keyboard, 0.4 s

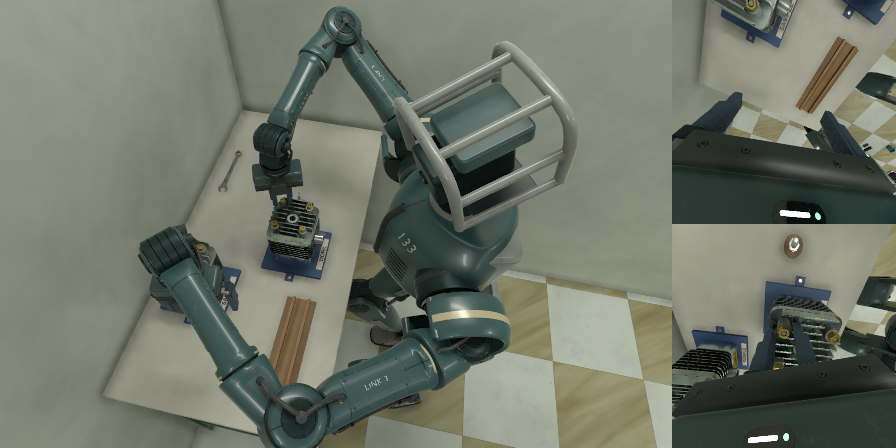R -127 821 603, 1 100 0, 99 -1 16, 25. L -248 739 292, -1 100 0, 100 1 2, 110. Base. Camera 1016, 1 84 54, 100 -1 0

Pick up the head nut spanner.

R> a1 r9 w2
